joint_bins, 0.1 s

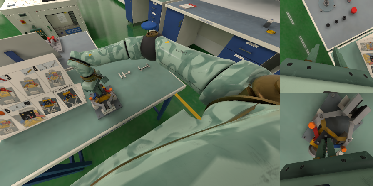R joints 89 6 -99 72 -123 95 166, 508 0 79, 0 -1 -100, -79 62 -1, 8. L joints 106 119 -89 126 -144 103 26, 279 596 231, 29 36 -89, 79 -61 1, 44. Torso joints 355. Base. Camera 120 -37 529, 47 -29 -83, -52 -85 0

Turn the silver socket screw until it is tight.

128 128 128 128 128 128 129 53 128 128 128 128 128 128 128 102 128 128 128 128
